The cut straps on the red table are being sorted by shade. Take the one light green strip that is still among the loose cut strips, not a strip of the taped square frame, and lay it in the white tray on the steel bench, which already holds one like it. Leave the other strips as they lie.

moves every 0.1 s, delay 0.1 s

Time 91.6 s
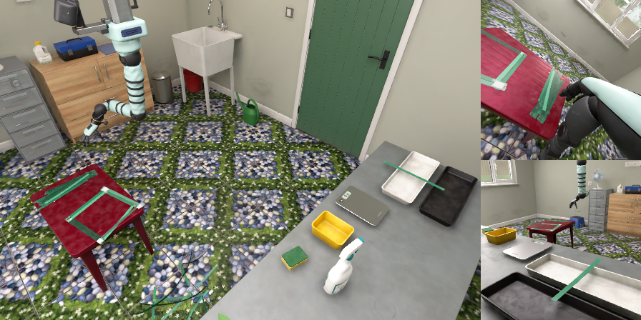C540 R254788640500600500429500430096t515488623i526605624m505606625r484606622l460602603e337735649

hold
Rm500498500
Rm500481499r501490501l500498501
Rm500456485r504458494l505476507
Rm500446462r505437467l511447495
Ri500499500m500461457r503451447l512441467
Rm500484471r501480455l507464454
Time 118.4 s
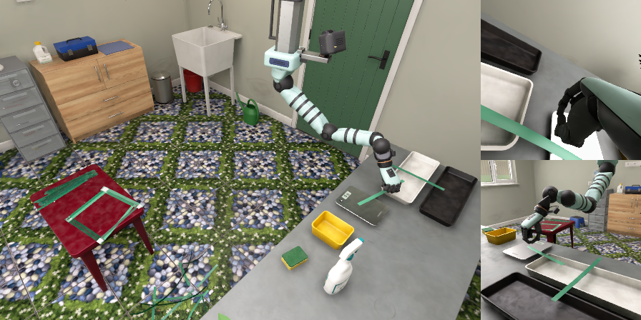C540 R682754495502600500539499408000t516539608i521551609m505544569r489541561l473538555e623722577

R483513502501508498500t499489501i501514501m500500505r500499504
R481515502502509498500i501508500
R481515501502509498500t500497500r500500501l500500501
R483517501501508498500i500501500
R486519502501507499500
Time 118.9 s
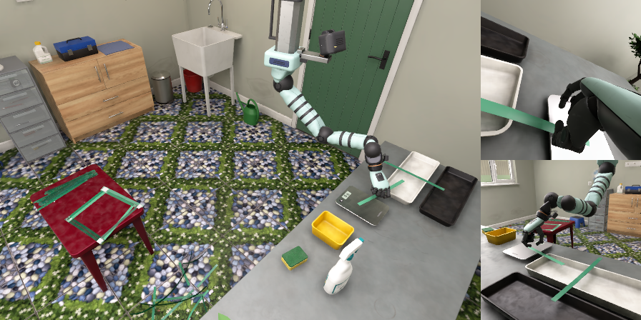C540 R672761496507600502524500403012t515528609i523565609m505543574r489540566l473538559e619729579

R491518502501504500500
R497515500
R500511499
R500508500
R500504500
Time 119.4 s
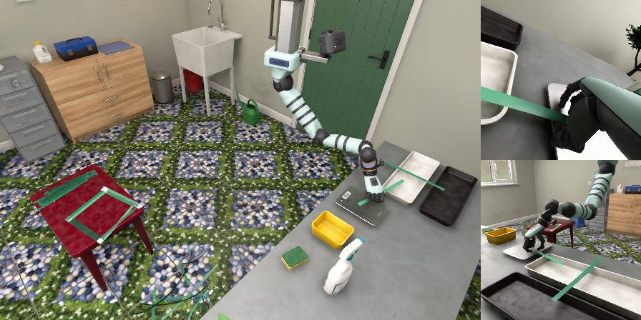C540 R669770496507600502519501402012t515527608i523566610m505543574r489540566l473538560e615735581

hold
hold
R500500500t500503500i500497500
Rt500506500i499495500
Rt500505500i499495500
Ri499495500
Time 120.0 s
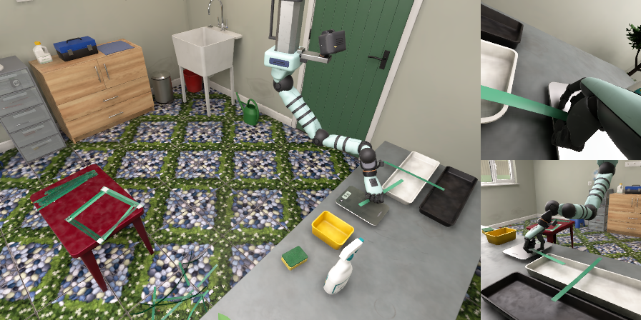C540 R669770496507600502519501402008t515530608i522563610m505543574r489540566l473538560e615735582

Rt500497500i500499499
Rt501500499i500497498m500500498r500500499l500500499
Rt501502498m500500497r500500497l500500497
Rt501505498i500496499m500500497
Rm500500497r500500497l500500497
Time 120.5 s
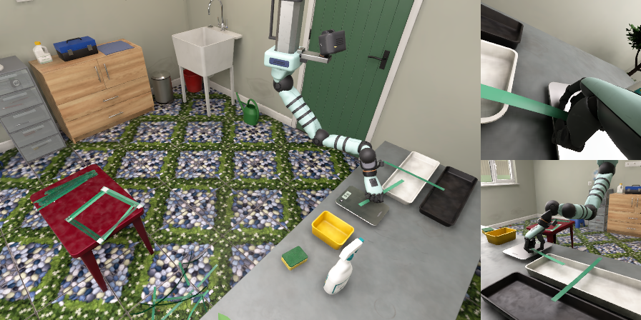C540 R669770496507600502519501402006t516531608i522560609m505543572r489540565l473538558e615735582

Ri500497499m500500497r500500497l500500498
Rt499498502i500501502m500500499r500500499l500500499
Rt499501502i500499502m500500505r500500505l500500504
Rt500503501i500497501r500500505
Rt500505500i500495500
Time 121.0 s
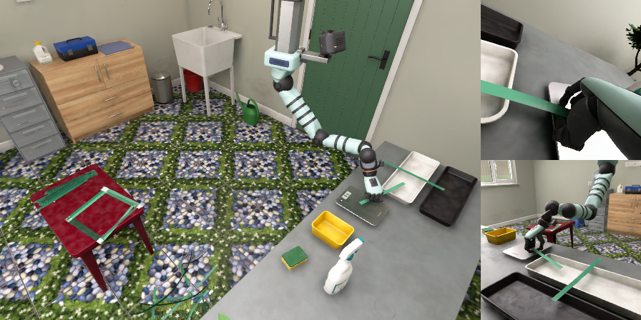C540 R669770496507600502519501402001t516534608i522557610m505543571r489540563l473537556e615735582

Rt500505500i500495500
Rt500504500
Rt500503500
Rt500499500i500503499
Rt500496500i501507499
